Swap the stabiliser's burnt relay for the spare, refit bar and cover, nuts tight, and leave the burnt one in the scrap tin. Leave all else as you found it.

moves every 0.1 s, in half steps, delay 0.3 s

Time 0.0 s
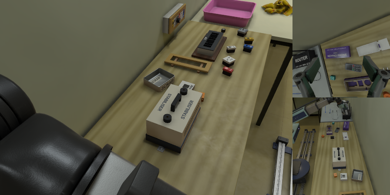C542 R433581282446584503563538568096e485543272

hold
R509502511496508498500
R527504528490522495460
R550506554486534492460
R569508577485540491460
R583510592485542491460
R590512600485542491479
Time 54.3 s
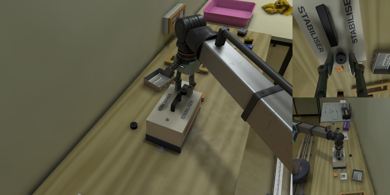C542 R530629406500600500433500574037e539576383

R500500500500640500500
R500500500500640500500
R500500500502634499500
R500500500502596499500
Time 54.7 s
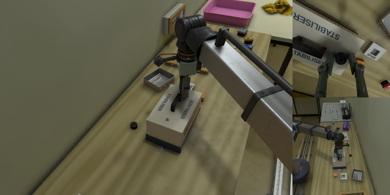C542 R530629406500600500508500600037e539576383

R500500500500552500500
hold
R500500500500504500463
hold
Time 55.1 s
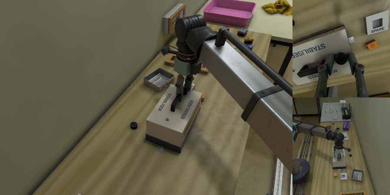C542 R530629406500600500574500567037e539576383

hold
hold
R500500500500492500500
R500500500500454500500
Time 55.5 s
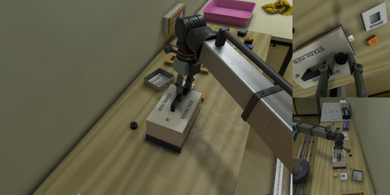C542 R530629406500600500579500561026e539576383

R500500500500410500500
R500500500500376500500
R500500500500364500500
R500500500500360500500
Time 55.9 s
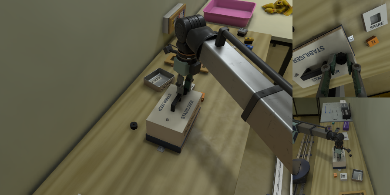C542 R530629406500600500575500566026e539576383

R500500500500360500500
R500500500500358500500
R500498500500358500500
R500498500500358500500
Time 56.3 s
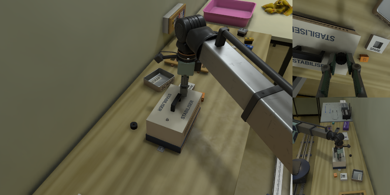C542 R530629406500600500510500599026e539576383

R500498500500358500500
R500498500500358500500
R501498502500358500500
R501498502500360500500
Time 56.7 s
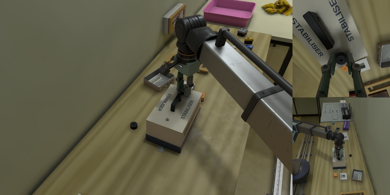C542 R530629405500600500434500575026e539576382

R500498500500360500500
R500498500500360500500
R498498501500358500500
R498498501500358500500
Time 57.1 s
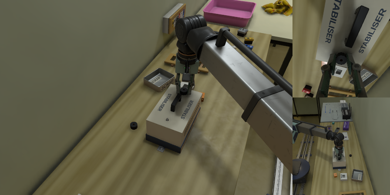C542 R530629405500600500400500502026e540576382

R498498501500358500500
R498496501500358500500
R498496501500358500500
R498496501500358500500
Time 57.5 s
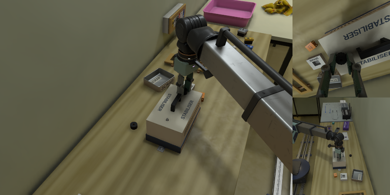C542 R530629405500600500430500429026e540576383

R498496501500358500500
R498496501500360500500
R500496500500360500500
R500496500500358500500
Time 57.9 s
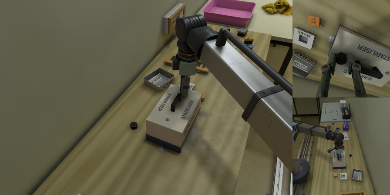C542 R530629406500600500505500400026e540576383

R499496498500358500500
R499496498500358500500
R499496498500366500500
R500496500500404500500
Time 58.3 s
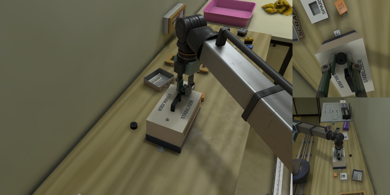C542 R530629406500600500576500435026e540576383

R500496500500448500500
hold
hold
hold
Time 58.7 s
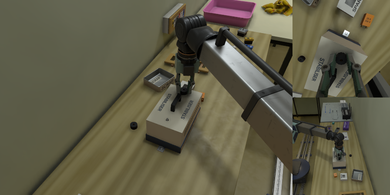C542 R530629406500600500600500506026e540576383

hold
R500496500500504500511
R500496500500514500500
R500496500500552500500
R500496500500594500500
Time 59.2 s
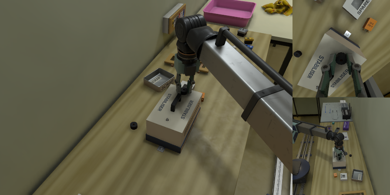C542 R530629406500600500599500514026e540576383

R500500500500624500500
R500502500500636500500
R499500498500640500500
R499500498500640500500
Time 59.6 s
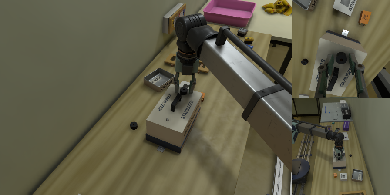C542 R530629406500600500598500480037e540575383

R500500500500640500500
R500500500500640500500
R500502500500640500500
R500502500500640500500
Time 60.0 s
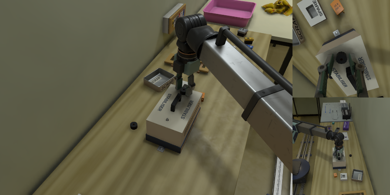C542 R530629406500600500553500415037e540575383

R500502500500640500500
R500500500500642500500
R500500500500642500500
R500500500500640500500
